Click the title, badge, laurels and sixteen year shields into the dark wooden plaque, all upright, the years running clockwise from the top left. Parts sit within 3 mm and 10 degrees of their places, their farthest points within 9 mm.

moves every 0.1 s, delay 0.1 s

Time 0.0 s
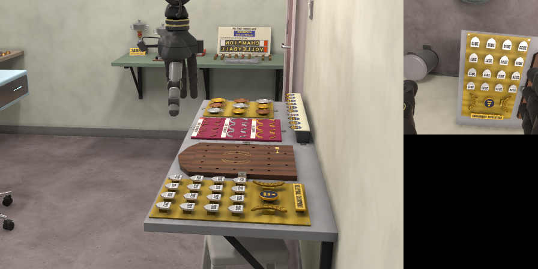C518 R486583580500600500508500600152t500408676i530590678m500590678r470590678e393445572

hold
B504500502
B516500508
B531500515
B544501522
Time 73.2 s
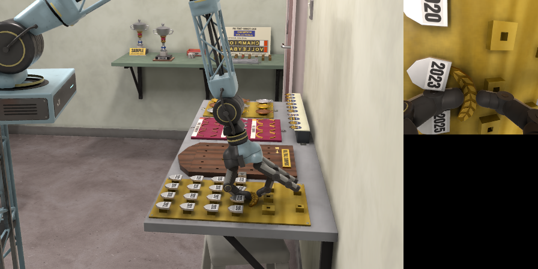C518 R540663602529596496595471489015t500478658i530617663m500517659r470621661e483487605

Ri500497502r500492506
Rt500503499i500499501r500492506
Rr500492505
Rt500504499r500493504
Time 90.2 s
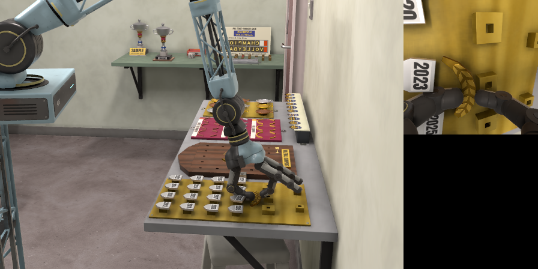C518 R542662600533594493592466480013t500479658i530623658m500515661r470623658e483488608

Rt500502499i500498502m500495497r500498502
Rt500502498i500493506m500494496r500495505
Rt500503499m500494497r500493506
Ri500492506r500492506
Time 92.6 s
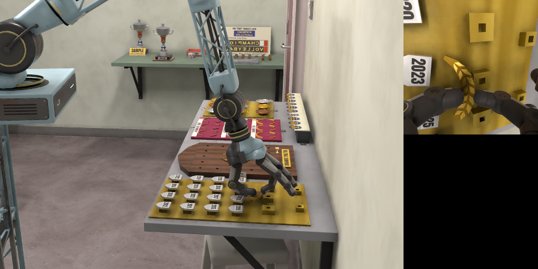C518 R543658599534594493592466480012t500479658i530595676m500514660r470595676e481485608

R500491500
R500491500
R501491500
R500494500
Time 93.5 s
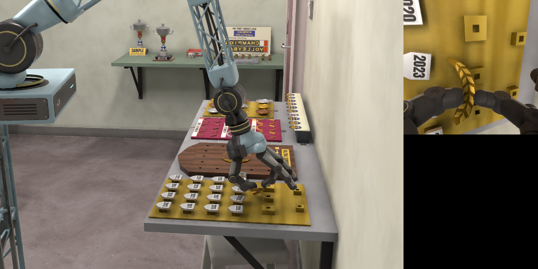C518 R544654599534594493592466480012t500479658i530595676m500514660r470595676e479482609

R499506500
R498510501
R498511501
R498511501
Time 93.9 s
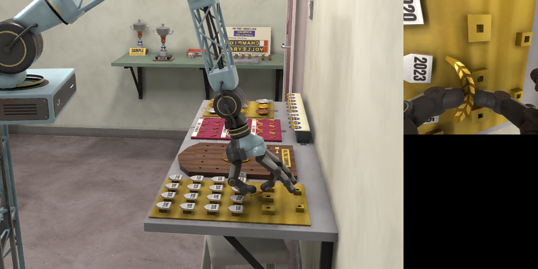C518 R543658600533594493592466480012t500479658i530595676m500514660r470595676e481484609

R499510501
R499509501
R499506501
R499503500
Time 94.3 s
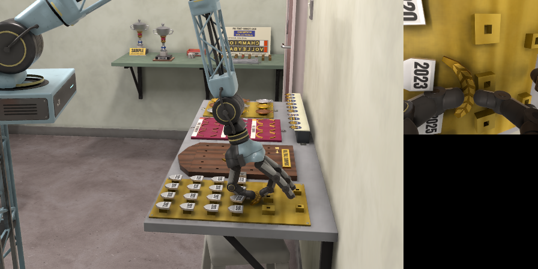C518 R542662600533594493592466480012t500479658i530595676m500514661r470595676e483487608

R500502500t500504498m500495498
Rt500501499m500498499
Rt500499500m500500501
Rm500501500
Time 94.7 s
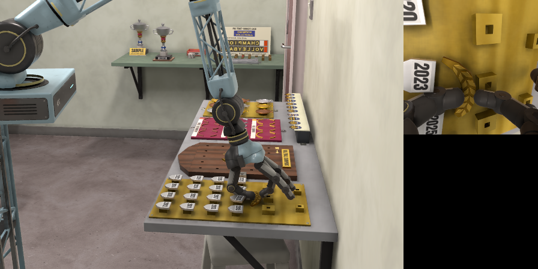C518 R542662600534594493592466480012t500479658i530595676m500514661r470595676e483488608

Rt500498500
Rm500502500
Rt500496500m500504500
Rt500495500m500504500
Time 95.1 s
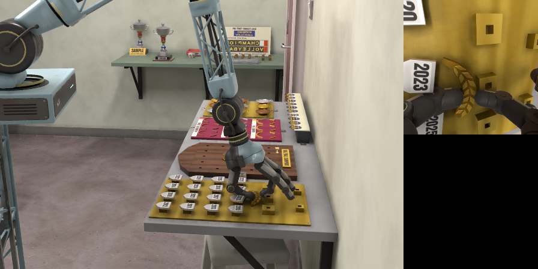C518 R542662600533594493592466480015t500478658i530595676m500516660r470595676e483488609

Rt500495501
Rm500501500
Rt500497501
R499500501500496500500t500497501
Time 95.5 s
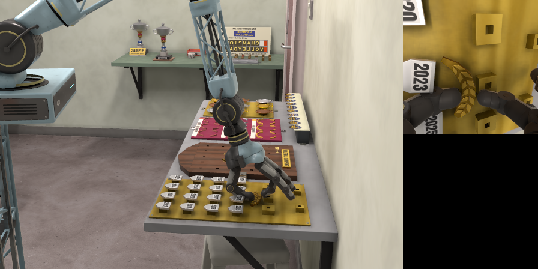C518 R543662600533594493592466480021t500475658i530595676m500519660r470595676e483488609

R500500503499490500500
R500500505499486499500
R501501506499484499500t500498501
R501501505500486500500t500499501
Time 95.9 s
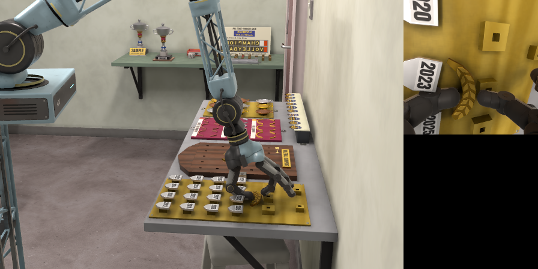C518 R543662602534594498594466497022t500473658i530595676m500519660r470595676e483487604

R501502503500489500500
R501502501500493499500
Rt500500501
hold
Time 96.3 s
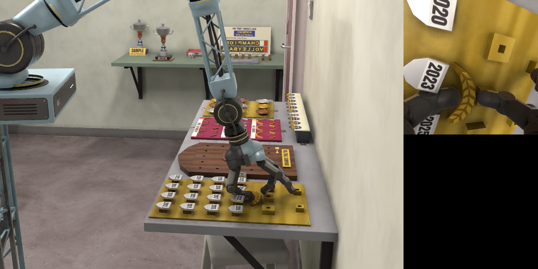C518 R543662604534594500594466506022t500473659i530595676m500519660r470595676e483487601

Rt500501501
R501502497
R502503496501498499500
R502503495501497498500t500504500i500530480m500498500r500530481
R502503494t500507499m500495499
Ri500525483m500495500
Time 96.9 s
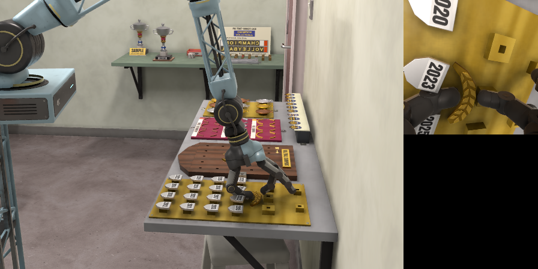C518 R542662604534594501594466507020t500474659i530609669m500518660r470609669e483487599

Rt500506499m500495500
Rt500505499m500501500
Rt500505500
Rt500501499i500499501m500497499r500499500
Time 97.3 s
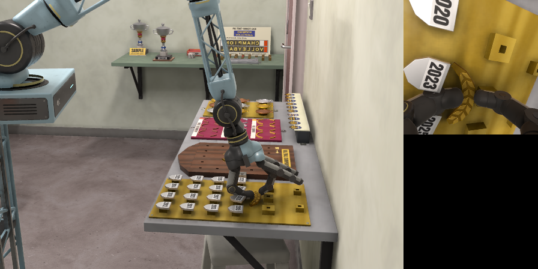C518 R542662604534594501594466506013t500478658i530625657m500514660r470624657e483487599

Rt500502498i500496504m500494498r500495504
Ri500492506r500493506
Ri500491507r500492506
Rt500504499i500492506m500495498r500492506
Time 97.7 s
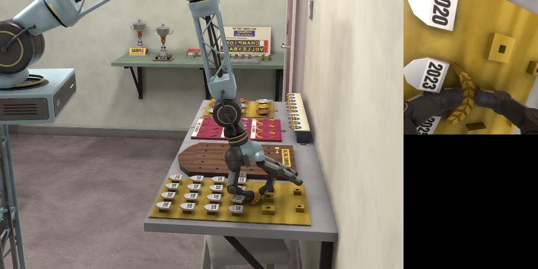C518 R543662604534594501594466506013t500478658i530621660m500514660r470620660e484487599

R502502494i500492506r500492506
Ri500492505r500492505
Ri500492505r500492505
Ri500492505r500492505
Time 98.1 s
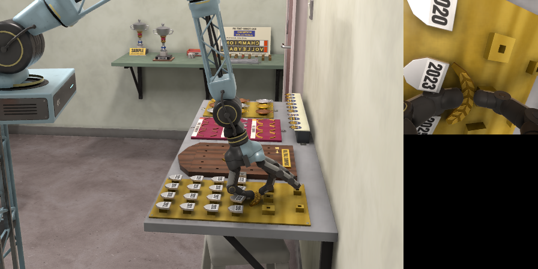C518 R543662604535594501594465506013t500478658i530609668m500514660r470609668e484487599

R502501494i500492505r500492505
Ri500492504r500492504
R503500494
R503499494
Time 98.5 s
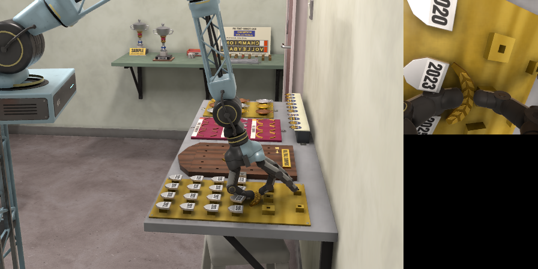C518 R543662604535594501594465506013t500478658i530600674m500514660r470600674e483487599

R503497494i500498501m500495498r500498501
R501496495
R501495495
R501495496
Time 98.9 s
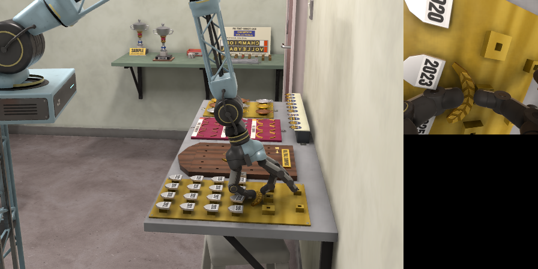C518 R544661603535594501594465507012t500479658i530598675m500514660r470597675e483487599

hold
hold
hold
R500498499
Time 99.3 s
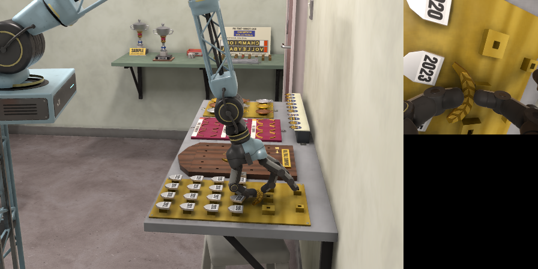C518 R544660603535594502593465508012t500479659i530597675m500514661r470597675e483486597

R501496499
R501494500
R501492500
R501491501t500503498i500502499m500495497r500503499
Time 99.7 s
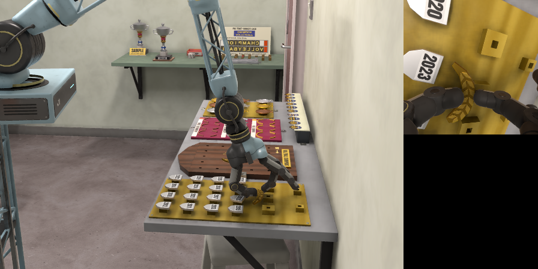C518 R544659603535594502593465508012t500478659i530597675m500514661r470597675e482485597

R501490500t500502498i500507497m500496498r500507497
R500490500i500509495r500509495
R500492500i500509495r500508495
R500495501t500503498
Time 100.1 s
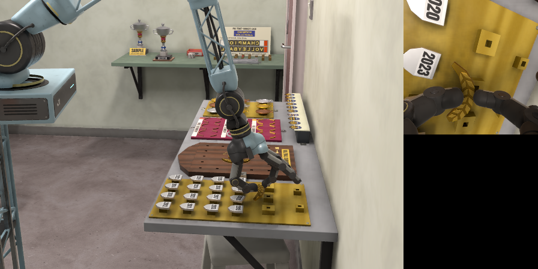C518 R544655603535594502593465508012t500478659i530604672m500513660r470604672e480481597

Rt500504498i500502499m500496498r500502499
Rt500505498i500498501m500495497r500498501
Ri500495503m500494497r500496503
Ri500494503r500494504
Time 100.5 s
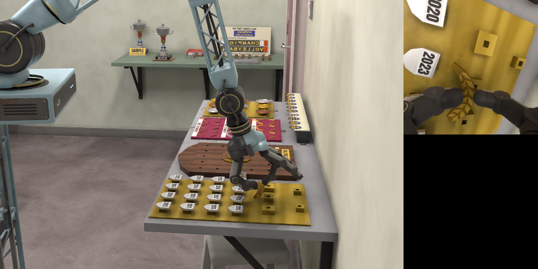C518 R545654603535594502593465508012t500478659i530606670m500513660r470606670e480481597

R499498501i500494503r500494504
R499497503500498501500i500495503
R499496508499496501500
R499496513499494501500
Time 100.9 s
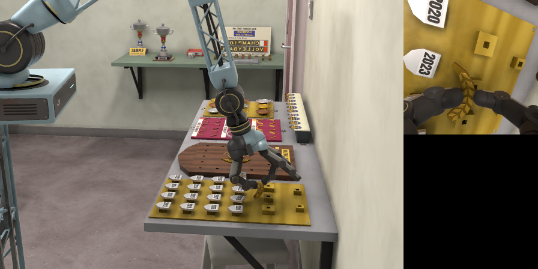C518 R544654604534594503593466510012t500478659i530600674m500513660r470600674e479481598

R497496519499492501500
R496496523498490501500
R496497529498487501500
R496497535498485502500
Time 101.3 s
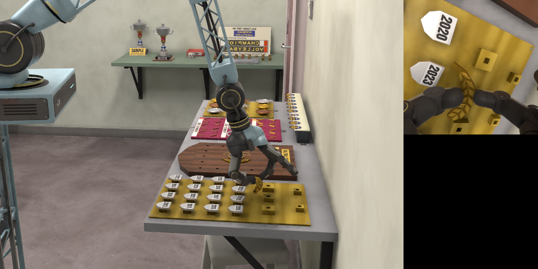C518 R543652612533594505592467523012t500478659i530599675m500513660r470600674e478479603

R495497537498484502500
R494498541498482502500
R494499543498482502500
R495499543498482502500
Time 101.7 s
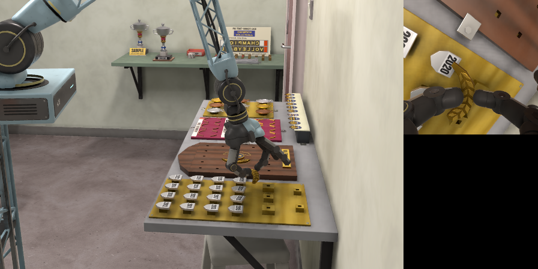C518 R540652629528595510584471546012t500478659i530599675m500513660r470600674e477479610

R495498542498481502500
R494499542498481502500
R495500542498482502500
R495500544498482502500
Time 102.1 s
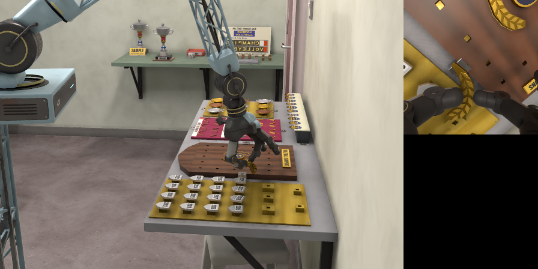C518 R538651647523597513569475568012t500478659i530599675m500513660r470600674e477481617

R495500543498482502500
R494500542498481502500e501507518
R494501542498481502500e501508518
R494501543498482502500e502510516
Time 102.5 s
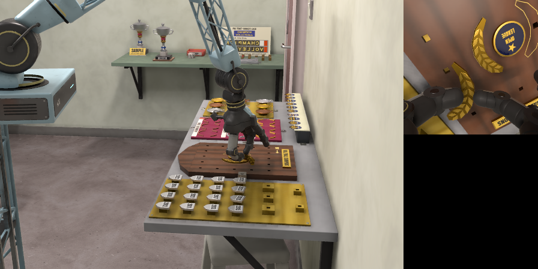C518 R535652663517597515552478583012t500478659i530599675m500513660r470600674e477483623

R495501543498482502500
R495501542498482502500
R495502540498483502500
R496503537498485502500
